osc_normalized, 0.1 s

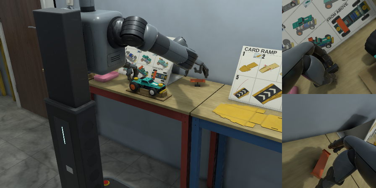R 657 -210 75, 0 1 -100, 50 -87 -1, 96, tips 17 -13 122, 29 106 123, 6 107 124, -13 40 67. L 505 158 21, 6 0 -100, -100 3 -6, 20, tips 17 -27 123, 25 -64 125, 6 -63 125, -13 -41 67. Base. Camera -785 -938 673, 71 57 -41, 61 -79 -4

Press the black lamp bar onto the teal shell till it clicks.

[0.000, 0.000, 0.000, 0.000, 0.000, 0.000, -1.00, 0.000, 0.000, 0.000, 0.000, 0.000, 0.000, 0.000, 0.000, 0.000, 0.000, 0.000, 0.000, 0.000, 0.000, 0.000, 0.000, 0.000, 0.000, 0.75, 0.000, -0.007, 0.000, -0.001, 0.010, 0.000, 0.000, 0.016, 0.000, 0.000, 0.000, 0.000, 0.000, 0.000, 0.000]
